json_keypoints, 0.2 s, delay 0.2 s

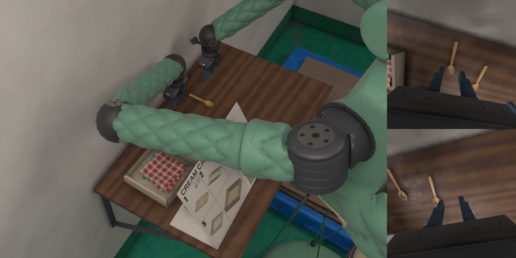R 808 -120 112, 0 0 -100, 34 -94 0, 35. L 792 74 97, -1 -1 -100, 34 -94 1, 35. Base. Camera -150 799 1534, 45 -39 -81, -66 -75 -1
{"right": {"points": [808.3, -119.0, 232.5, 799.0, -93.8, 112.3, 817.5, -145.4, 112.6]}, "left": {"points": [792.8, 74.8, 216.9, 801.4, 48.0, 97.1, 782.9, 99.9, 96.8]}, "base": [0.0, 0.0, 0.000]}

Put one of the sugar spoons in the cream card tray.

{"right": {"points": [808.1, -119.1, 232.7, 798.8, -93.8, 112.6, 817.3, -145.4, 112.8]}, "left": {"points": [796.4, 75.3, 181.1, 805.8, 48.6, 61.3, 786.3, 100.0, 60.9]}}
